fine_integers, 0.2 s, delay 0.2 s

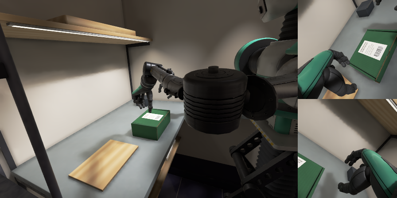R 497 -302 183, 57 -7 -82, 81 -11 58, 56, tips 15 11 125, 24 82 125, 7 83 125, -10 41 66, -21 39 60. L 534 -6 194, 0 -1 -100, -77 64 -1, 56, tips 15 -11 124, 24 -82 125, 7 -82 125, -10 -40 66, -22 -39 59. Base. Camera 315 600 441, 30 -91 -30, -95 -29 -8
49677,-30152,18295,19823,17299,5570,5612,1473,1135,12457,2357,8229,12515,652,8266,12513,-985,4070,6585,-2102,3913,5955,53409,-630,19444,13325,-28409,159,5568,1510,-1140,12424,2358,-8188,12513,672,-8229,12495,-955,-4017,6614,-2150,-3921,5914,0,0,0

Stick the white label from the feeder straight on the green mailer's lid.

49688,-30188,18277,19827,17294,5565,5568,1481,1143,12459,2353,8179,12513,648,8271,12509,-990,4075,6532,-2070,3911,5946,53741,529,19891,13648,-28234,102,5599,1518,-1093,12445,2355,-8209,12514,668,-8236,12491,-956,-4020,6627,-2135,-3921,5917,6,1,0
